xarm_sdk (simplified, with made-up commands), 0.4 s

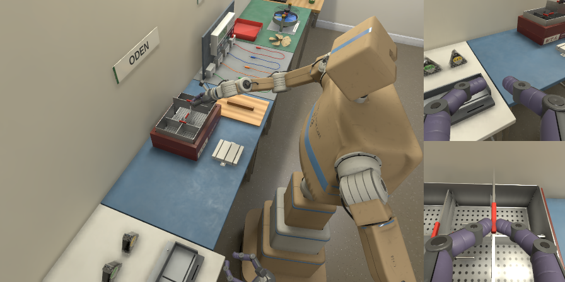R 609 -335 190, 77 -22 -60, -27 -96 0, 0, tips 0 -9 144, 0 7 145. L 340 430 259, 72 -60 -34, -64 -77 0, 18, tips 0 18 146, 0 -17 146. Base. Camera 367 724 1150, 9 -64 -76, -99 -14 1
right.set_servo_cartesian([608.7, -335.0, 189.6, 179.8, -53.2, -15.3])
right.set_gripper_position(0)
right.move_thumb(0.0, -8.8, 144.1)
right.move_index(0.0, 6.9, 144.6)
left.set_servo_cartesian([339.6, 430.0, 258.8, -179.7, -70.2, -40.1])
left.set_gripper_position(120)
left.move_thumb(0.0, 17.6, 146.1)
left.move_index(0.0, -16.8, 146.3)
base.move(0.0, 0.0, 0.0)

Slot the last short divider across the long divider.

right.set_servo_cartesian([608.8, -335.4, 179.2, 179.7, -53.2, -15.3])
right.move_thumb(0.0, 15.5, 128.7)
right.move_index(0.0, -29.2, 118.6)
left.set_servo_cartesian([339.6, 430.0, 258.8, -179.7, -70.0, -40.1])
left.set_gripper_position(118)
left.move_index(0.0, -16.4, 145.6)
base.move(-0.1, 0.1, 0.0)
